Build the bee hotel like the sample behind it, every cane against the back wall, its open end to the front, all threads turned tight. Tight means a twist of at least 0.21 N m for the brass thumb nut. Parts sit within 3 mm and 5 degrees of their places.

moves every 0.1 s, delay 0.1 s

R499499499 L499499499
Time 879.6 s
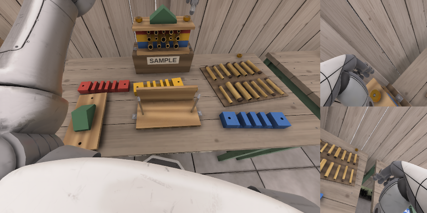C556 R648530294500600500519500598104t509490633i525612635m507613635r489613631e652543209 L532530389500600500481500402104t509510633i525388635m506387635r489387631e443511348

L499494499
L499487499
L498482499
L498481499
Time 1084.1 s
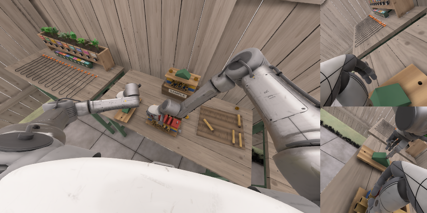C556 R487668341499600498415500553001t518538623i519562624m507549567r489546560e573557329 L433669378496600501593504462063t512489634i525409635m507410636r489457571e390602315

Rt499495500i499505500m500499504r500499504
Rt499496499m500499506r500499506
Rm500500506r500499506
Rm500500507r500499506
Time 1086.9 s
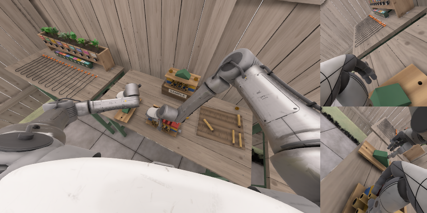C556 R488671341507599513414500550002t517537622i519564624m507547580r489544571e567557330 L433670378496600501593504462063t512489634i525409635m507410636r489457571e390602315

Rt500505498i500495497m500501498r500500498
Rt501508497i502492495m500500496r500500497
Rt501509497i502491496r500500497
Rt501509497m500500497r500500497
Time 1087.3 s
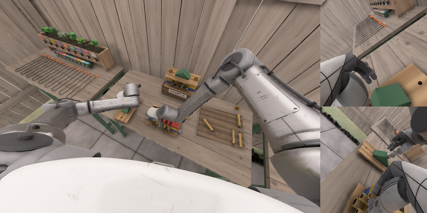C556 R488671342507599513414500550000t518538622i519562623m507547578r489544569e567557330 L433669378496600501593504462063t512489634i525409635m507410636r489457571e390602315

Rt501509497m500500497r500500497
Rt501509497m500500497r500500497
Rt501509497m500500497r500500497
R500499498t501509497m500500497r500501497
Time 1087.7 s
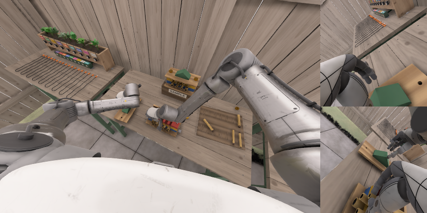C556 R488671342507599513414500550000t518539622i520562623m507547574r489544566e567557330 L433669378496600501593504462063t512489634i525409635m507410636r489457571e390602315

R499499495
R497499492499500501500t501509497m500500497r500501497
R498498493497500502500e506506499
R500498497495501503500e513507498
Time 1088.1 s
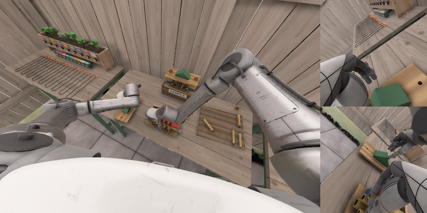C556 R487671340507599512414500550000t518539622i520562623m507547571r489545562e567558329 L433669378496600501593504462063t512489634i525409635m507410636r489457571e390602315

R501499500494501503500t501509497m500501498r500502499
R502499501493501504500
R502499503495501503500
R503499505497501502500t501507497i501493497
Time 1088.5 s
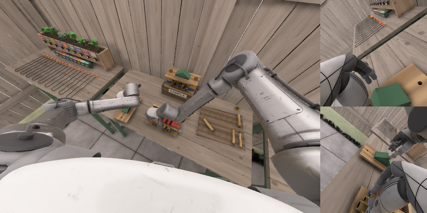C556 R487670339503600504414501551000t518539622i520562623m507548568r489547560e571560329 L433669378496600501592504462063t512489634i525409635m507410636r489457571e390602315

R503499504t500502499i500498499r500499500
Rt500499500i500501500m500500501
hold
Rt500499500i500501500
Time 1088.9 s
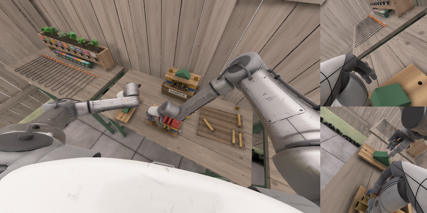C556 R487670341501600501415501552001t518538622i520563623m507548568r489546560e573560328 L433669378496600501593504462063t512489634i525409635m507410636r489457571e390602315

Rt500499500i500501500
Rt500497500i500503500
hold
Rm500499501r500500501
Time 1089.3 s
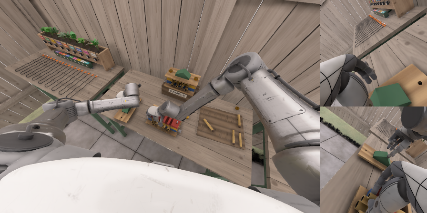C556 R487670341501600501415500552004t517536622i520565624m507548569r489546560e573560328 L433669378496600501593504462063t512489634i525409635m507410636r489457571e390602315

Ri499501500m500499506r500498505
Rm500499508r500499506
Rm500499508r500499506
Rm500500506r500499506
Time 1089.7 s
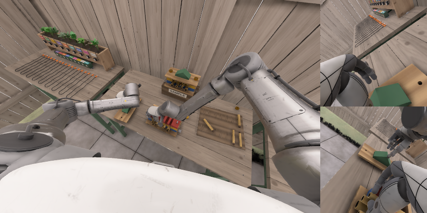C556 R487670341501600501415501552006t517534622i519567624m507547574r489544564e573560328 L433669378496600501593504462063t512489634i525409635m507410636r489457571e390602315

Rm500500502r500499505
Rm500501502
R500499497
R498499493
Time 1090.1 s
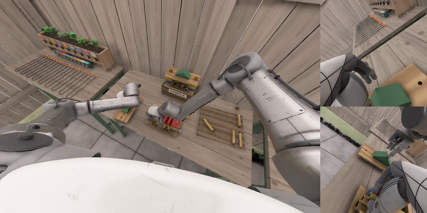C556 R487670341501600501415501552006t517534622i519567624m507546579r489544571e573560328 L433669378496600501593504462063t512489634i525409635m507410636r489457571e390602315

R495500488
R494500486
R495501487500499500500t500501500i500499500
R498505491500498500500
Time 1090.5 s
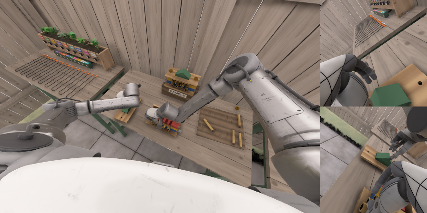C556 R485670337501600501415500552007t517534622i519567624m507547580r489544571e572561328 L433669378496600501593504462063t512489634i525409635m507410636r489457571e390602315

R500509495500497500500t500504499i500496499m500500499r500500499
R501511498500496500500t500502500i500498500m500500501r500500501
R501511499500496501500t501504500i500496500
R502511499499497501500t500504501i500496501r500500501
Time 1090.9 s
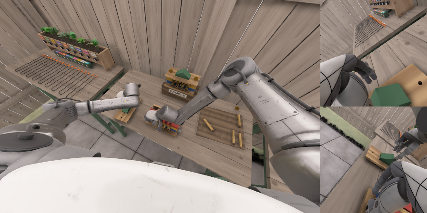C556 R485673335501600501413501549003t517537622i519564623m507547579r489544571e572564328 L433669378496600501593504462063t512489634i525409635m507410636r489457571e390602315

R503510500500497500500
R503508502t501504500i501495500
R504505505499500500500t501505500i501494500
R506503507t501505500
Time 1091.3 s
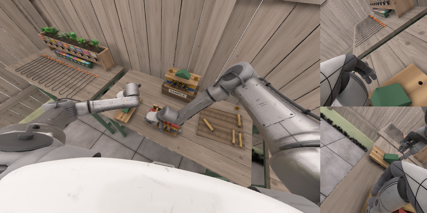C556 R485677336501600501410500544000t518541623i519561624m507547580r489544569e572568328 L433669379496600502593504462063t512489634i525409635m507410636r489457571e390602315

R506503507t500503499i500497498m500500499r500500503
R505504504499501501500t501507497i501493496m500500497r500500501
R503504501t501504499i501496498m500500496r500501498
hold
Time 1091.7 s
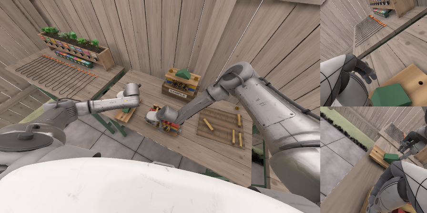C556 R485677336501600502410500544000t519544622i519557623m507547579r489543568e573568328 L433669379496600502593504462063t512489634i525409635m507410636r489457571e391602316

Rm500500497
Rm500500497
R504501501
Ri500497498r500500501
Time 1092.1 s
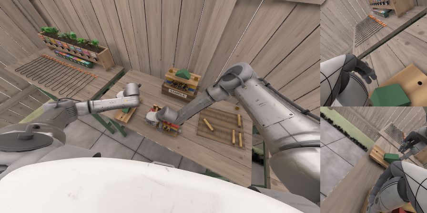C556 R485677336501600501410500544000t519545623i520557624m507547575r489545565e572568327 L433669379496600501592504462063t512489634i525409635m507410636r489457571e390602315

hold
R503500500
R502498500t501503498r500499500
R502496500t501502498
